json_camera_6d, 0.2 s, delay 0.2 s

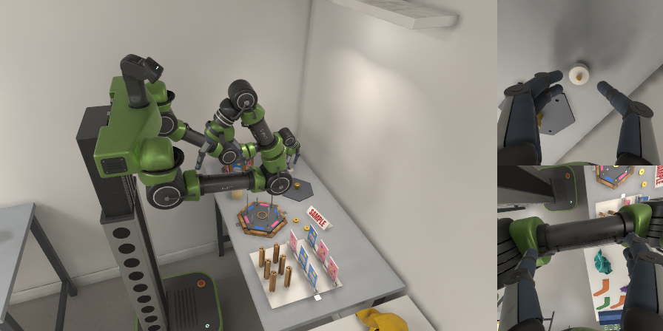R -88 -10 1014, -1 80 60, 97 -14 20, 126, tips 0 -75 146, 12 74 147, -12 74 147. L 251 -7 1863, 0 80 60, 72 -41 55, 51, tips 0 35 145, 12 -33 146, -12 -33 146. Base. Camera 2020, 1 -80 -60
{"right": {"position": [-0.088, -0.010, 1.014], "rotation": [-0.243, -0.584, 0.774, 0.970, -0.139, 0.200], "gripper": 0.126, "thumb": [0.000, -0.075, 0.146], "index": [0.012, 0.074, 0.147], "middle": [-0.012, 0.074, 0.147]}, "left": {"position": [0.251, -0.007, 1.863], "rotation": [-0.690, -0.439, 0.575, 0.724, -0.414, 0.552], "gripper": 0.051, "thumb": [0.000, 0.035, 0.145], "index": [0.012, -0.033, 0.146], "middle": [-0.012, -0.033, 0.146]}, "base": [0.000, 0.000, 0.000]}

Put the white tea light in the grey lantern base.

{"right": {"position": [-0.088, -0.010, 1.014], "rotation": [-0.243, -0.584, 0.774, 0.970, -0.140, 0.199], "gripper": 0.126, "thumb": [0.000, -0.075, 0.146], "index": [0.012, 0.074, 0.147], "middle": [-0.012, 0.074, 0.147]}, "left": {"position": [0.250, 0.019, 1.882], "rotation": [-0.690, -0.439, 0.576, 0.724, -0.414, 0.552], "gripper": 0.042, "thumb": [0.000, 0.030, 0.146], "index": [0.012, -0.029, 0.146], "middle": [-0.012, -0.029, 0.146]}, "base": [0.000, 0.000, 0.000]}
